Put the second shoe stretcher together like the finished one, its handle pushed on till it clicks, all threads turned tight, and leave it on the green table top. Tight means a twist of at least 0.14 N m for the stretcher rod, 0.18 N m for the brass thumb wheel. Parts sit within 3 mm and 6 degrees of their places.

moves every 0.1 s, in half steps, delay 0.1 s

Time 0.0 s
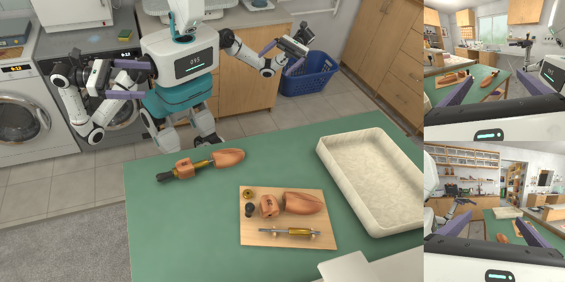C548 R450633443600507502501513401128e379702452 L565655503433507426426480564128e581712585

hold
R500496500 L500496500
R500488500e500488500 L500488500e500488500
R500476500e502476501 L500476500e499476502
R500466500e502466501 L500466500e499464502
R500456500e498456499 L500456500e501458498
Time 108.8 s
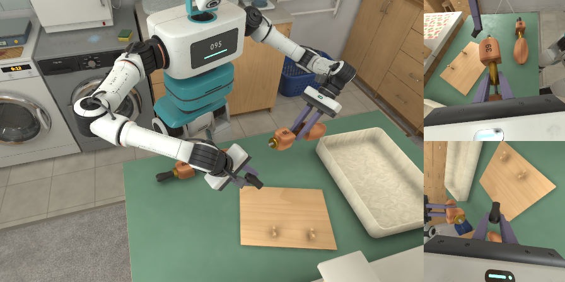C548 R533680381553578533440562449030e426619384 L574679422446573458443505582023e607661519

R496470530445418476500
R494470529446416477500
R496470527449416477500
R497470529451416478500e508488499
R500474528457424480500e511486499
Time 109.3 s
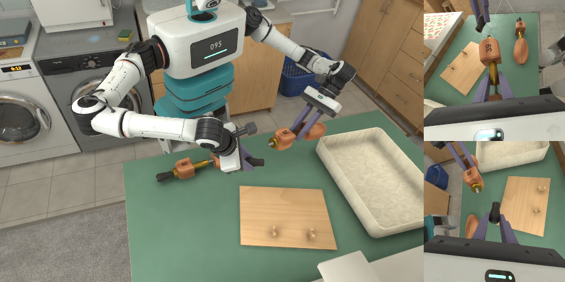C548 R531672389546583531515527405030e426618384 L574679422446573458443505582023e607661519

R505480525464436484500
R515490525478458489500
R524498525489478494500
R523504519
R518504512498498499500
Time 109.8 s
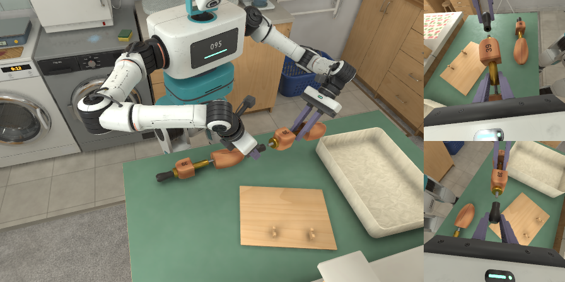C548 R534668395543585530555501417030e431616384 L574679422446573458443505582023e607661519

R508502506
hold
hold
hold
R505500504
R509502508
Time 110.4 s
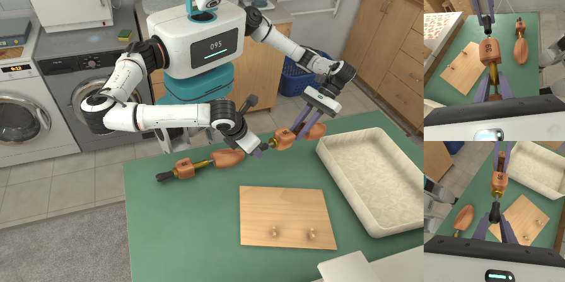C548 R537669397543585529556500417030e433616384 L574679422446573458443505582023e607661519

R514504511
R517506514
R520506514
R521506515
R521506515
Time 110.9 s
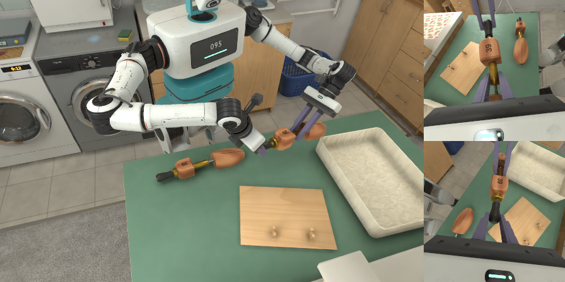C548 R540670399543586529556500417030e437616383 L574679422446573458443505582023e607661519

R521504515
R525504520
R528504523
R529502524
R527502524
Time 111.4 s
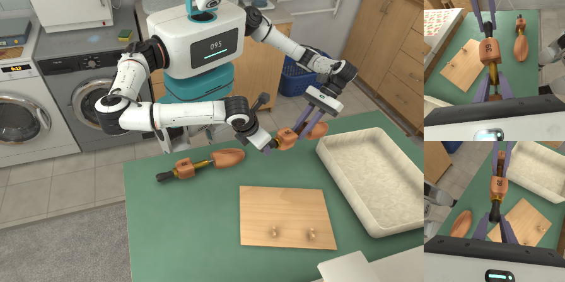C548 R545672402541587528556500417030e442616383 L577680423447574459443505582023e607660520

R524500525
hold
R512496517
R502496510
R493494502e484500500
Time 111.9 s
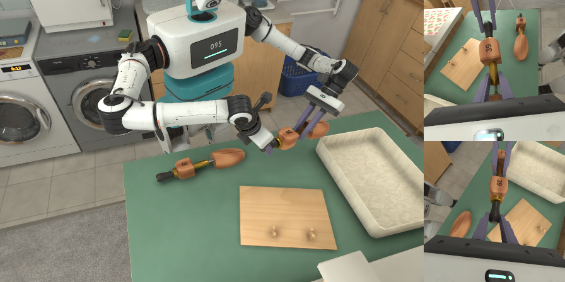C548 R546672402541587528556500417030e443616383 L577680424447574459443505582023e607660520

R487494497e479498501
R487494494
R488496496
R493498496
hold
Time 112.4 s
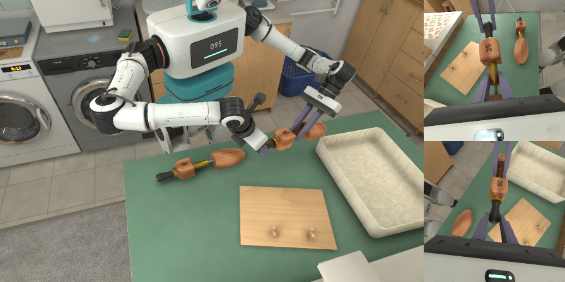C548 R542671401543585529556500417030e438616383 L574679422446573458443505582023e607661518

R497498497
hold
R496498499500500500520
hold
R497500497
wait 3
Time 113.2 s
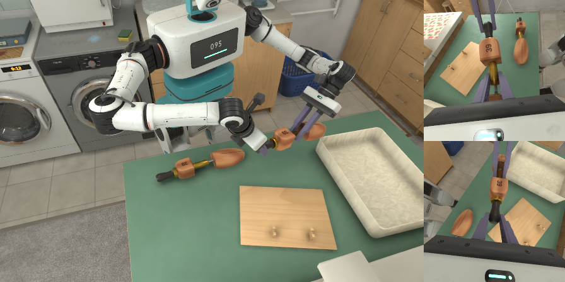C548 R542671401543585530556500417032e438616383 L574679422446573458443505582023e607661518

hold
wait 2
R494498498
R488496493
R477492487
R465492479 L499498502
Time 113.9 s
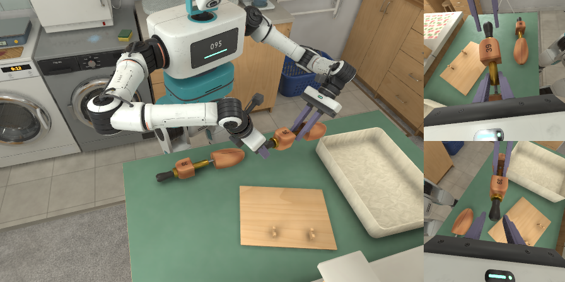C548 R541670399543585529556500417050e436616383 L574679422446573458443505582023e607661519

R457490473499500502500 L492512504501500498500
R453488469497500503500 L482530509504500493500
R444484462494500508500 L466558519506500487500
R434484454490500515500 L456584526510500482500
R431484452488500518500 L457590524510500485500
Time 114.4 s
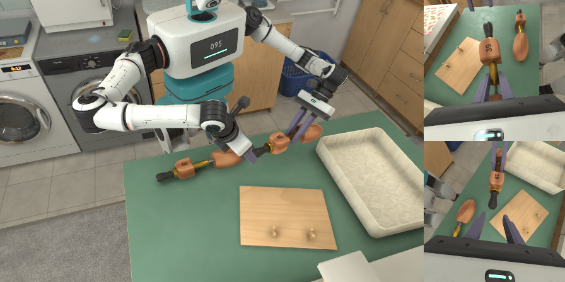C548 R528667391540587527556500417050e427615385 L570687424451578461443506582023e606663520

R434484454486500520500e487476507 L466584519507500488500
R449488464490500515500e493480505 L481572513504502493500
R469492478494500511500e497488503 L495556506
R485498490 L500536503
L499524502
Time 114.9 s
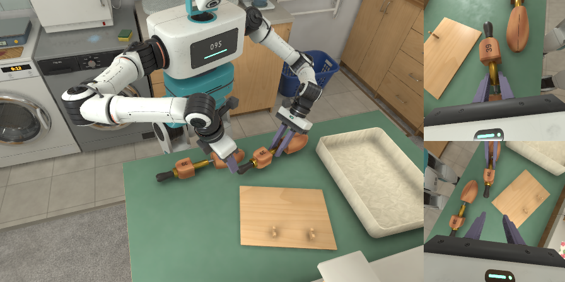C548 R513664380527594519556500417050e423611386 L563710428460585466445507583023e602669523

L500512500
L500504500
hold
hold
L500498500500500500527
hold
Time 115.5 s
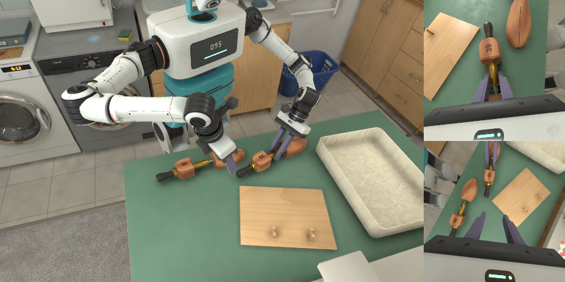C548 R513663380527595518556500417050e423611386 L563714428460585466445507583023e601671524

hold
hold
hold
hold
L503498503
L505490504
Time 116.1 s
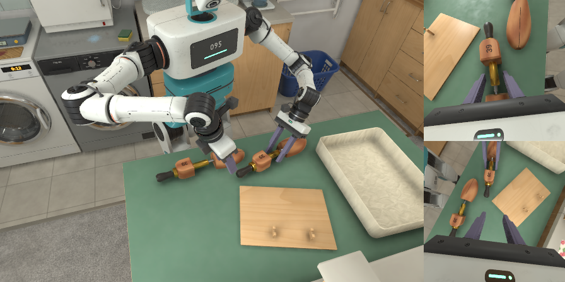C548 R513663380527595518556500417050e423611386 L563714428460585466445507583050e601671524

L509476508
L516462513
L520450516
L522442521
L524432522
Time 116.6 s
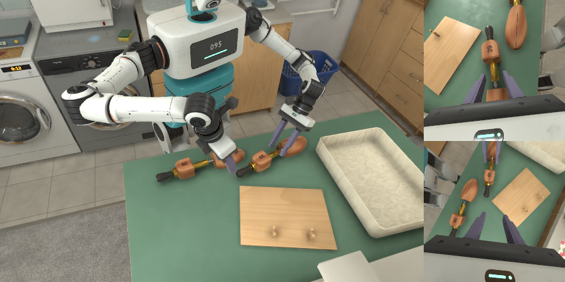C548 R513663380527595518556500417050e423611386 L566706431460585466444507583050e604667526

L525424520
L525420520e516472505
L525422520
L520436516
L514456511
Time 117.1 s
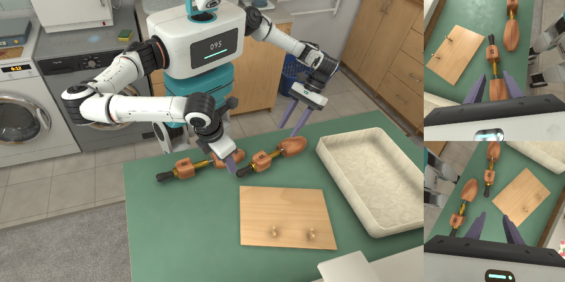C548 R513663380527595518556500417050e423611386 L573685437460585466444507583050e609659528

L506476505
L502490501
hold
hold
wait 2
L500504500
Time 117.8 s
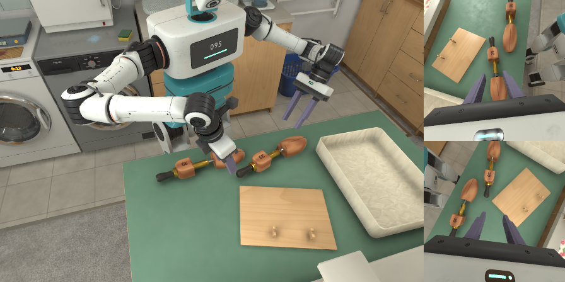C548 R513663380527595518556500417050e423611386 L575678438460585466445507583050e611656528

hold
L500504500
hold
hold
hold
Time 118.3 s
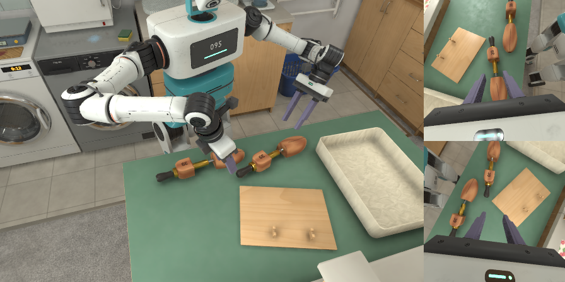C548 R513663380527595518556500417050e423611386 L575679438460585466445507583050e610656528

hold
hold
hold
hold
hold
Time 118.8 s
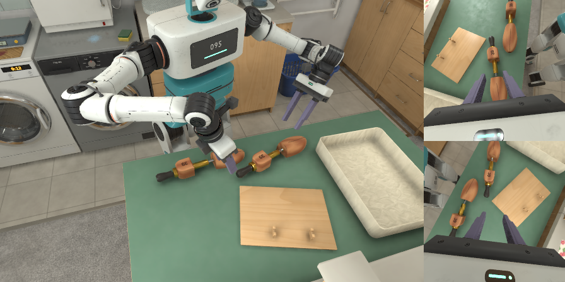C548 R513663380527595518556500417050e423611386 L575679438460585466445507583050e610656528

hold
